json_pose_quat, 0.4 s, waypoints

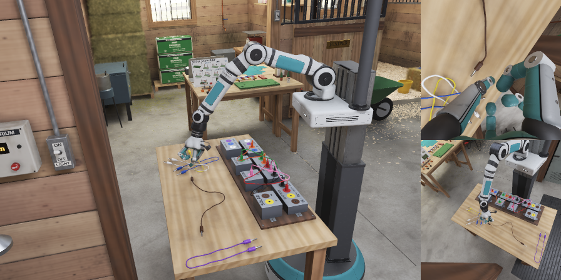R 731 83 92, 27 25 -93, 95 -23 21, 20, tips 0 0 147, 26 -8 108, 16 22 108, -16 22 108, -25 -9 108. Base. Camera 627 1520 891, 0 -91 -42, -100 3 -5
{"arm": {"position": [0.731, 0.083, 0.092], "rotation": [0.012, -0.762, -0.621, -0.185], "gripper": 0.020, "thumb": [0.000, 0.000, 0.147], "index": [0.026, -0.008, 0.108], "middle": [0.016, 0.022, 0.108], "ring": [-0.016, 0.022, 0.108], "little": [-0.025, -0.009, 0.108]}, "base": [0.000, 0.000, 0.000]}

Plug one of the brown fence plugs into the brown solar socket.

{"arm": {"position": [0.733, 0.091, 0.085], "rotation": [-0.096, -0.851, -0.460, -0.233], "middle": [0.016, 0.022, 0.109]}}
